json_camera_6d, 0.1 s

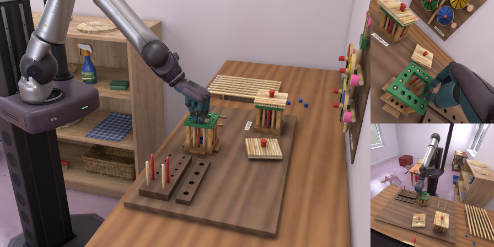R 43 -16 1238, 7 90 42, 97 3 -23, 0, tips 15 37 124, 16 56 126, 7 45 65, -10 42 58, -22 41 52. Base. Camera 684, 0 -89 -45
{"arm": {"position": [0.043, -0.016, 1.238], "rotation": [0.224, -0.427, 0.876, 0.972, 0.032, -0.232], "gripper": 0.000, "thumb": [0.015, 0.037, 0.124], "index": [0.016, 0.056, 0.126], "middle": [0.007, 0.045, 0.065], "ring": [-0.010, 0.042, 0.058], "little": [-0.022, 0.041, 0.052]}, "base": [0.000, 0.000, 0.000]}

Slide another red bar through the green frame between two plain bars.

{"arm": {"position": [0.043, -0.016, 1.239], "rotation": [0.223, -0.427, 0.876, 0.972, 0.032, -0.232], "gripper": 0.000, "thumb": [0.015, 0.035, 0.124], "index": [0.016, 0.058, 0.126], "middle": [0.007, 0.045, 0.065], "ring": [-0.011, 0.042, 0.058], "little": [-0.021, 0.040, 0.053]}, "base": [0.000, 0.000, 0.000]}
